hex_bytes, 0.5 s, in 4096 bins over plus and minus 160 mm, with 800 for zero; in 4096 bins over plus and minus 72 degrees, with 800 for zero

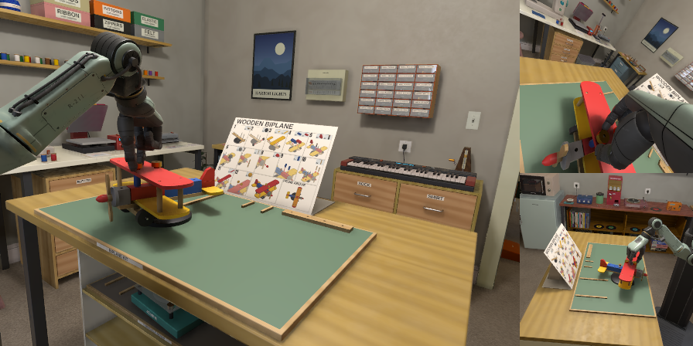R -287 161 778, 0 100 0, 5 0 100, 17, tips 18 31 148, 23 80 150, 8 54 84, -14 50 74. Base. Camera 332, 1 22 98, 100 -5 0

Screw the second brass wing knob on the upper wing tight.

800800800800800800FFF79E8AB80385F7477F7800800800800800800800800800
